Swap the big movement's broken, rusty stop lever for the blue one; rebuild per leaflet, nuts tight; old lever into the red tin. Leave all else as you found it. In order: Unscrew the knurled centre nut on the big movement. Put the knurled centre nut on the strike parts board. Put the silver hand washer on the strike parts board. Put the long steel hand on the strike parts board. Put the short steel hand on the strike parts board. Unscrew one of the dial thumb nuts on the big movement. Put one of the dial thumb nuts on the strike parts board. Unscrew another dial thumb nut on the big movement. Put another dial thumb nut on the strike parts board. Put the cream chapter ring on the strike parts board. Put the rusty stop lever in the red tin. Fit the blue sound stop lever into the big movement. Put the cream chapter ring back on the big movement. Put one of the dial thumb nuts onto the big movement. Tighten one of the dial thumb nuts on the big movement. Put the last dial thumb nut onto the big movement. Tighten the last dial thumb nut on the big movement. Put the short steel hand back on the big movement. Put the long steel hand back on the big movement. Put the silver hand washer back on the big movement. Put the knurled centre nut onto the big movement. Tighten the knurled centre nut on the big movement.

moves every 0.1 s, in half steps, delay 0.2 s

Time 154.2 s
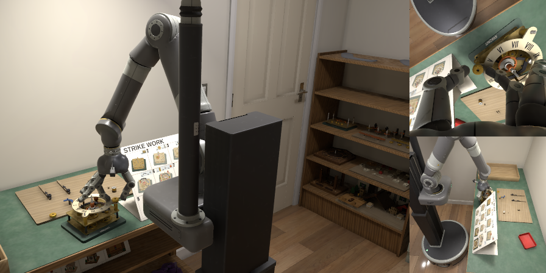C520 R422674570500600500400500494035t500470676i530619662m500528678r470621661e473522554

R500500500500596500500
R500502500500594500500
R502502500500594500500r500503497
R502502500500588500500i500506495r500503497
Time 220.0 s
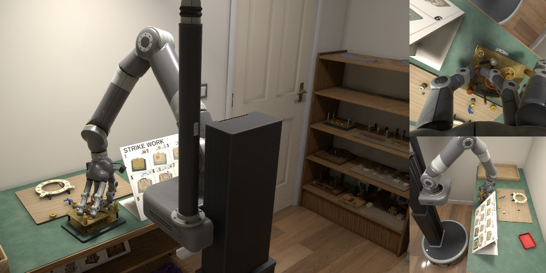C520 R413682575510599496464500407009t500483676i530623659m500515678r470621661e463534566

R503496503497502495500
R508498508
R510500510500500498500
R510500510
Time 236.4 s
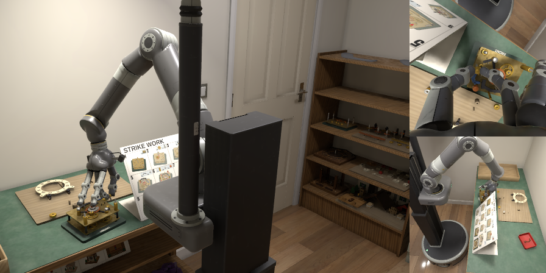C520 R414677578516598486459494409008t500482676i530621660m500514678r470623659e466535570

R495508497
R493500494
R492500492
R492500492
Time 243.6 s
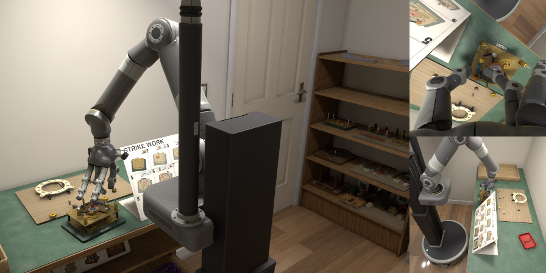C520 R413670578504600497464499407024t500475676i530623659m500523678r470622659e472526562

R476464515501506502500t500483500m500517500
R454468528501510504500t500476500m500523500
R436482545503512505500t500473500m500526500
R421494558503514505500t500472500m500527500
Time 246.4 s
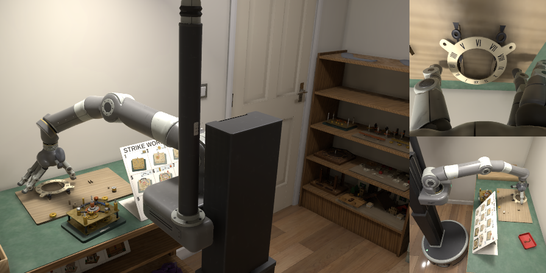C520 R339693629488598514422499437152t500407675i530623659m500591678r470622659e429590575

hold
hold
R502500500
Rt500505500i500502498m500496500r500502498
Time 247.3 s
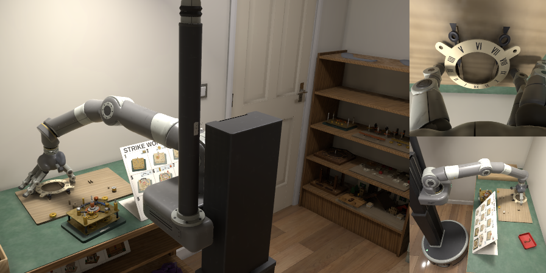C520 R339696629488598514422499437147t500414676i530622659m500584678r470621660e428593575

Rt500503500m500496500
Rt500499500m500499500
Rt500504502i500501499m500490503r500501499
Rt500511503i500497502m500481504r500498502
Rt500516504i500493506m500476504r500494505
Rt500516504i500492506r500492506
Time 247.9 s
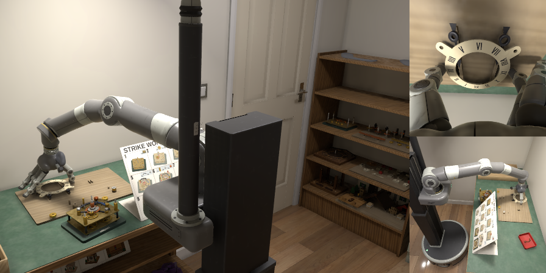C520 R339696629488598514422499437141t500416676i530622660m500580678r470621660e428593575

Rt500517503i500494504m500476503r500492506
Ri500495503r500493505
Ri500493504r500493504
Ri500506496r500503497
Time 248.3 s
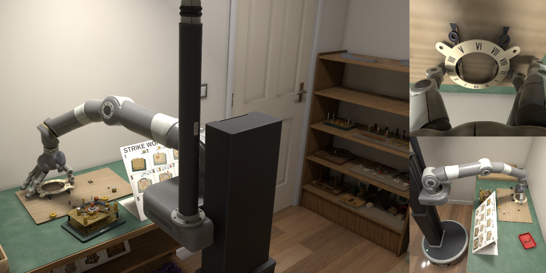C520 R339696629488598514422500437138t500417677i530612668m500578679r470613667e428593575

Ri500508494r500507495
R500500500i500508494r500508494
Ri500506495r500508494
Ri500508493r500508494
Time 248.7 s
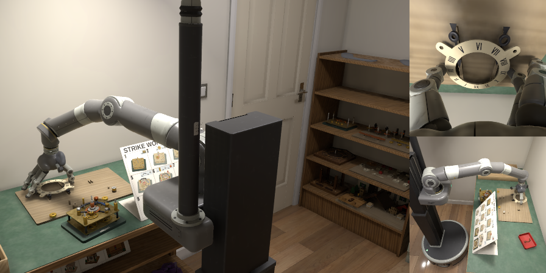C520 R339696629488598514422500437137t500418676i530614666m500579679r470612667e428593575

Ri500508493r500508493
Ri500506495r500506494
hold
hold
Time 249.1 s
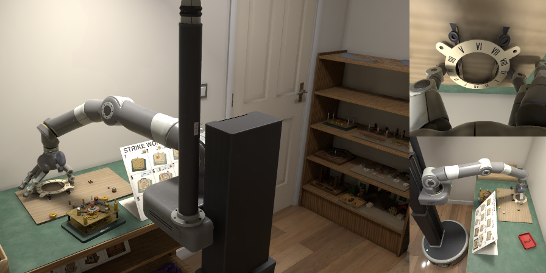C520 R339696629488598514422500437137t500418676i530622659m500578679r470622659e428593575

hold
R500486500
R500472500
R502456500
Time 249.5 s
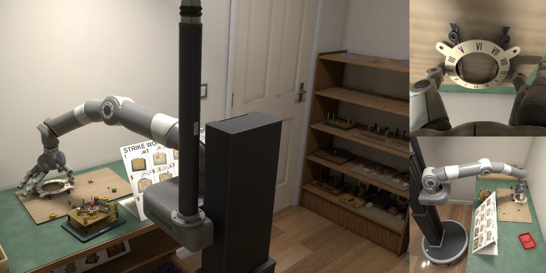C520 R339696629488598514422500437137t500418676i530625656m500578679r470625655e428593575

R503446497
R508434492500498500500
R516428483
R531424470500498500500
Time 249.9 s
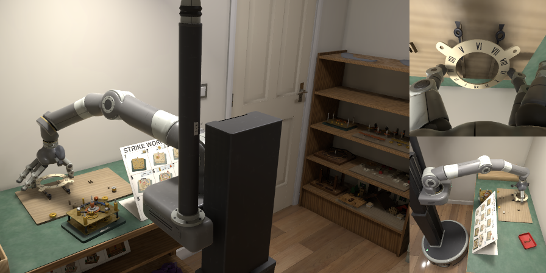C520 R339688629487598514422499437137t500418676i530625656m500579679r470626655e430586574

R545428455500498500500
R556440443500496500500
R564456435
R570470430499496498500
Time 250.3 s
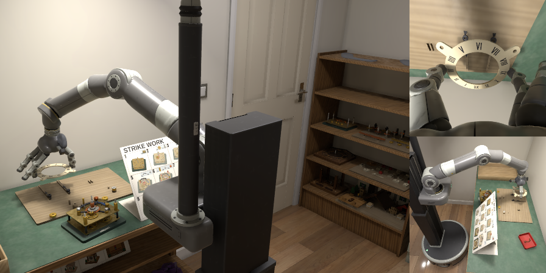C520 R346672623486598515424499435137t500418676i530625656m500579679r470626655e437565572

R572480428499494498500
R572488426498494500500
R572494426500494500500
R572496426500494498500
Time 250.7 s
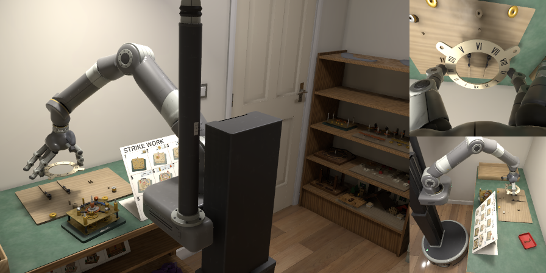C520 R361664607486598515426499432137t500418676i530625656m500579679r470626655e448544566

R572498426499496498500
R572500426498496500500
R572502426498494500500
R572502426499494498500
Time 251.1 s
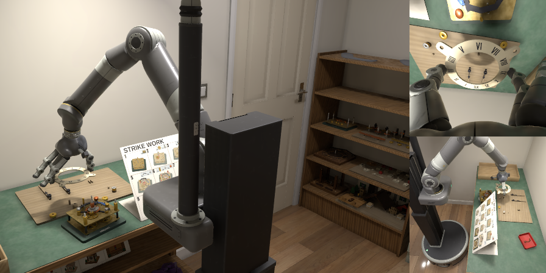C520 R377663591484598515429499429137t500418676i530625656m500579679r470626655e458531557

R570506428500496498500
R564516435500496500500
R556526445498496500500
R537538463
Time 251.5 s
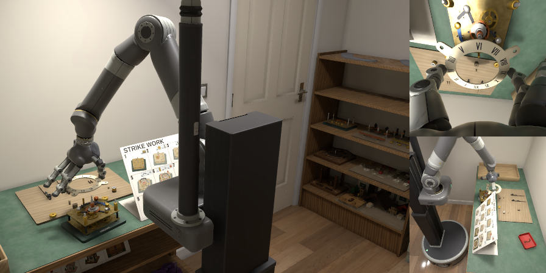C520 R393664575484598514432499427137t500418676i530625656m500579679r470626655e466522547

R519542480500498498500
R509528490
R503508497
R502500500
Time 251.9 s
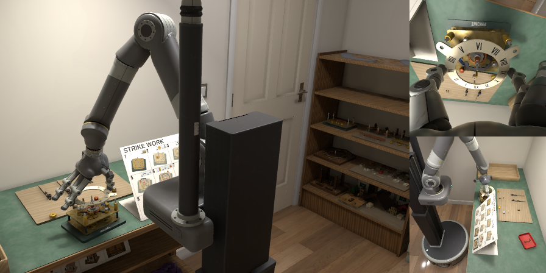C520 R401672566483598514434499425137t500418676i530625656m500578679r470626655e465521543

hold
hold
hold
R502508500498500500500
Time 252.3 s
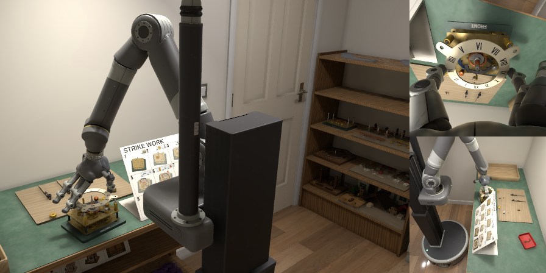C520 R402673566484598514434500425137t500418676i530625656m500579679r470626655e464521543

R502518500499500498500
R500518500
R500514500
hold
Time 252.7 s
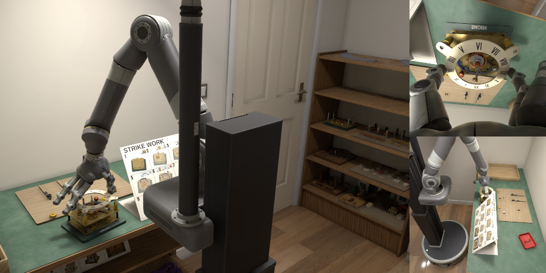C520 R402675566485598513434500425137t500418676i530625656m500579679r470626655e463523544

hold
R500500500
hold
hold
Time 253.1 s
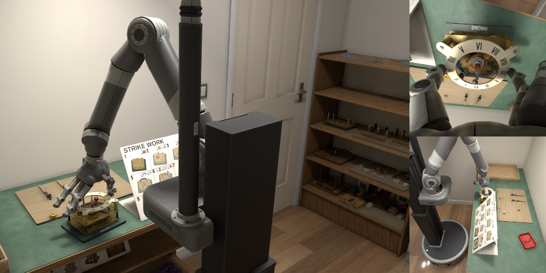C520 R402677566485598513434500425137t500418676i530625656m500579679r470626655e461524544

R500502500
R500506500
R500508500
R500506500
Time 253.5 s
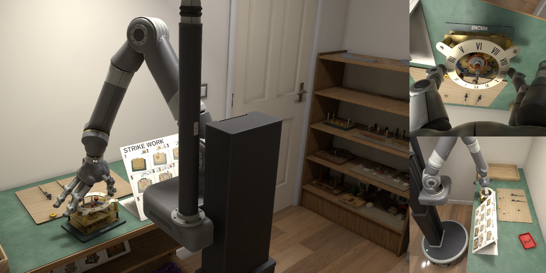C520 R402677566485598513434500425137t500418676i530625656m500579679r470626655e460524544

hold
hold
R500500500t500512503i500501499m500482503r500499502
Rt500504501i500501500m500494501r500500501
Rt500499500m500501500r500499500
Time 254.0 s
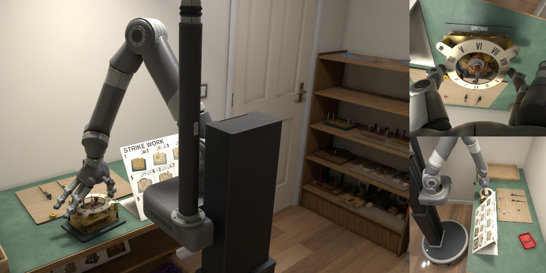C520 R402678566485598513434500425137t500418676i530625656m500579679r470626655e459524544

Rt500498500i500499501m500502500
Rt500497500m500503501r500499500
Rt500496500m500503501r500498501
Rt500494501m500507500
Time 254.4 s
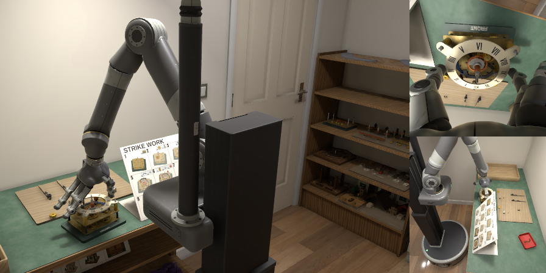C520 R402678566485598513434500425142t500416676i530625656m500581679r470623659e459524544

Rt500493500m500506499
Rr500505496
Rm500502499
Rr500505496
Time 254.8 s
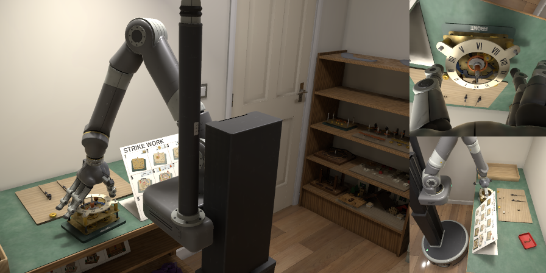C520 R402678566485598513434500425152t500409676i530624658m500588679r470616664e459524544

Rr500505496
Rr500504496
R500498500
R500496500r500504496
R500490500r500503497
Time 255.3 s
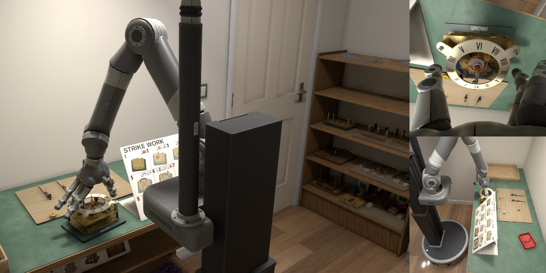C520 R402678566485598513434500425152t500407676i530624658m500590678r470622660e459524544

R500484500
R502478500
R502476500
R500484500r500503497
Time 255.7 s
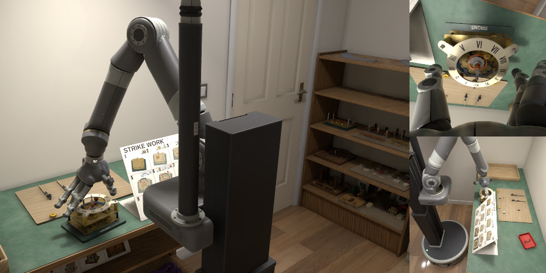C520 R402676566485598513434500425152t500407676i530624658m500590678r470621661e461523544

hold
R500500500
Rr500503497
R500498500t500505500i500501499m500495500r500506495
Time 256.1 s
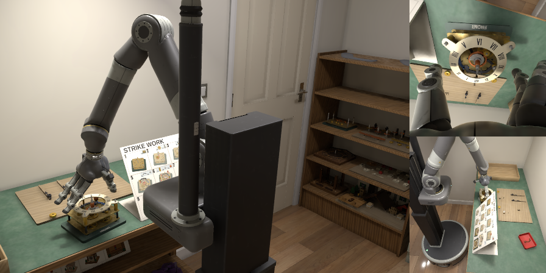C520 R402673566485598513434500425152t500407676i530624658m500590678r470619662e464522544

R500482500t500512500m500487500
R500466502m500488500
R493460511498508500500t500509499m500489500r500503497
R484464527496522499500t500508499m500489500
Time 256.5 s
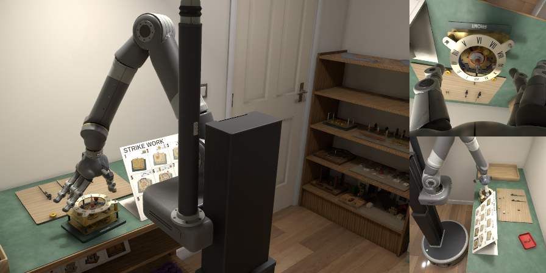C520 R402670566485598513434500425142t500415677i530623659m500581678r470623659e465521544

R470476551495538497500t500507500m500489500
R459488571495552497500t500507500m500489500
R452498585492566498500t500507500m500488500
R450500593492576498500t500508499m500488500
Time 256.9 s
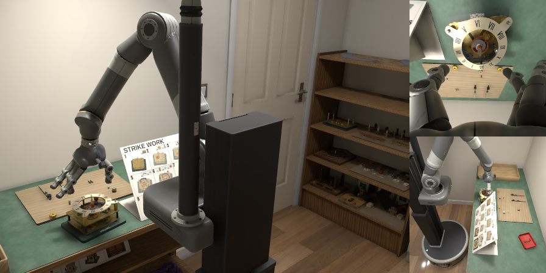C520 R397663574489598513419499441119t500424676i530623659m500567678r470622660e468520545

R463500596490584500500t500508499m500488500
R483500591489590504500t500509500m500488500
R515500577490594506500t500509500m500488500
R541504563492594506500t500509500m500488500
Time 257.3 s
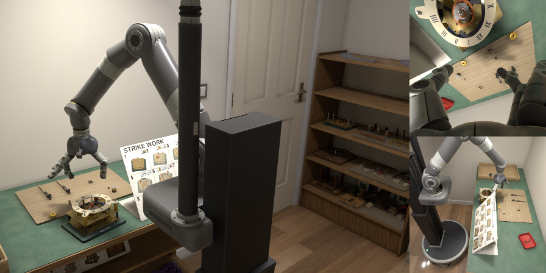C520 R388664594497599510400498499096t500433676i530623659m500553678r470621660e458529553

R553530547492588506500t500510500m500488500
R553562537494576507500t500510500m500488500
R540582524497550505500t500510500m500488500
R520586513499524504500t500511500m500495500
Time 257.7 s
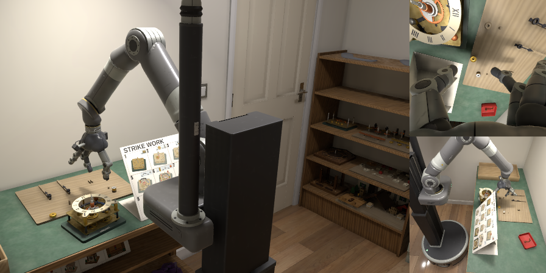C520 R397668607498600504423496564072t500444676i530623659m500538678r470621660e456532558

R508578502501510502500t500512500m500496500
R502562500t500512500m500498500
R500534498t500512500
Rt500508500
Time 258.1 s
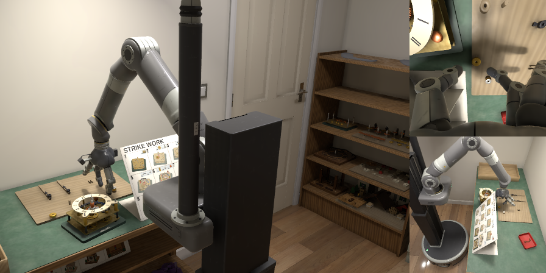C520 R401686609497600504437495578051t500456676i530623659m500530678r470621660e451540564

Rt500503499i500501499m500493498r500502498
Rt500504500i500502498m500499500r500503497
R500504502t500504499i500502498m500496499
R501516502t500503500m500503501r500504496
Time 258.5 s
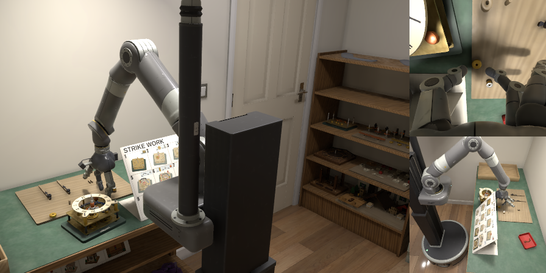C520 R401689609497600504437495577038t500465676i530622659m500526677r470621661e450542565

R502530500t500503499i500502498m500498499r500504497
R500536498t500502500i500504496m500503500
R500532500i500504496r500504496
R500518500m500503501r500502498
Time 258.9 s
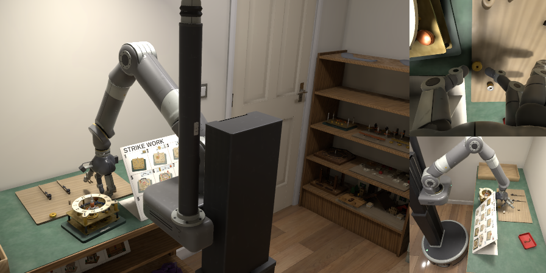C520 R401693609497600504437495577034t500468675i530621660m500526677r470622660e448545567

hold
R500500500
Ri500503497
Rt500503500m500496500
Rt500504500m500495500
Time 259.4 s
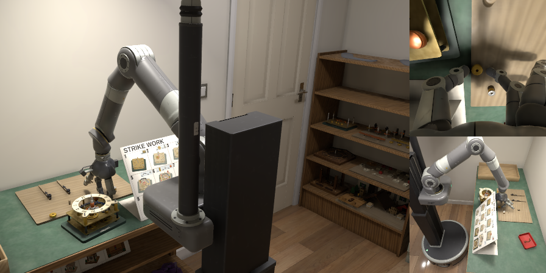C520 R401697609497600504437495577036t500469676i530622660m500529678r470625657e447547568

Rt500504500m500495500
Rt500504500m500495500
Rt500504500m500495500
Rt500504500m500495500
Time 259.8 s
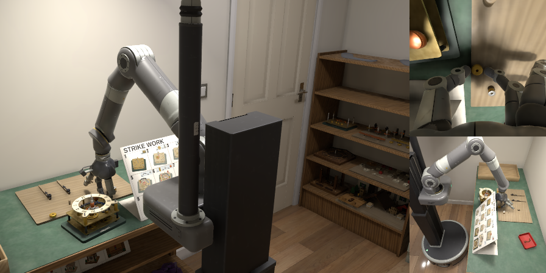C520 R401697609497600504437494577028t500473675i530621660m500524678r470625657e447547568

Rt500501500m500495500
Rt500501500m500497499
Rt500504499i500501499m500493497r500495504
Rt500506498i500496503m500490496r500493506
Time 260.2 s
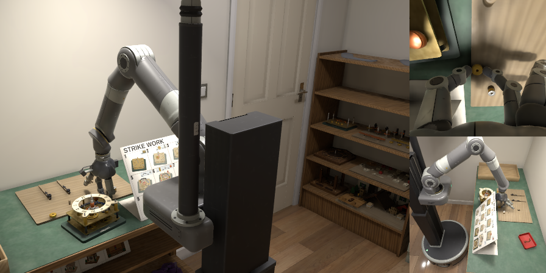C520 R401697609497600504437494577023t500475676i530621660m500521679r470625657e447547568

Ri500493506r500493506
Rt500507498i500493505m500491497r500492506
Ri500495503r500492506
Ri500496503r500492506
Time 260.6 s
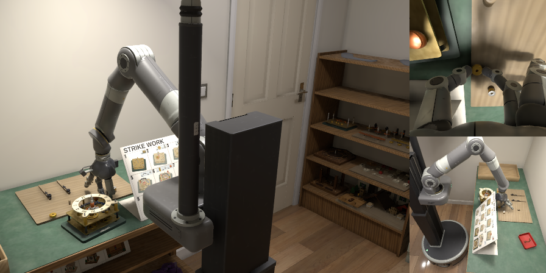C520 R401697609497600504437495577021t500475676i530614666m500519678r470618663e447547568

Ri500493504r500492505
Ri500502499r500504497
Rr500505497
Rr500505497
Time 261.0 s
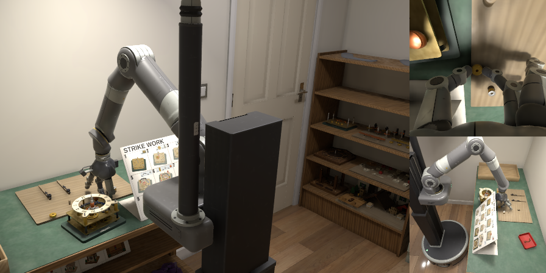C520 R401697609497600504437495577021t500476676i530607671m500519678r470608670e447547568

Ri500502499r500505496
Ri500502499r500502499
Rr500503497
Rr500504497
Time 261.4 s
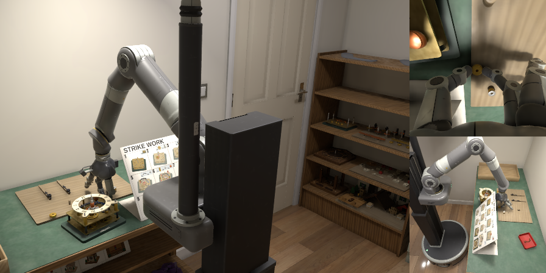C520 R401697609497600504437494577021t500476676i530612667m500519678r470616665e447547568

hold
hold
hold
R500490500
R500478500
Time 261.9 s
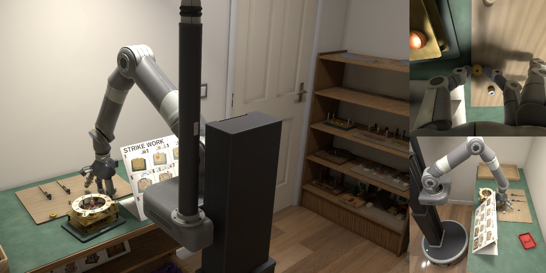C520 R401697609497600504437494577021t500476676i530614666m500519678r470621661e447547568

R500462500
R500446498
R499430498498496500500
R493418496498492500500
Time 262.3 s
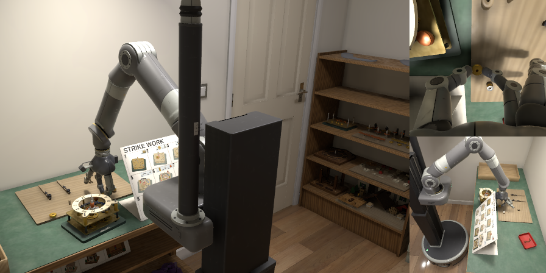C520 R401691609497600504437494577020t500476676i530614666m500519678r470620661e449544567

R479410493500482500500
R464408488500470500500
R441428478499450498500
R425454468499430498500
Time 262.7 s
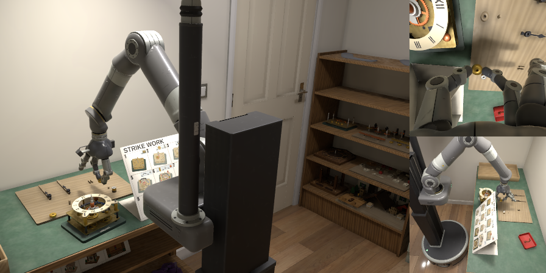C520 R398672608495600504429494570020t500476676i530614666m500519678r470620661e455535561

R437480463500416498500
R464494459500408500500
R495500458500404502500
R515500460500404500500
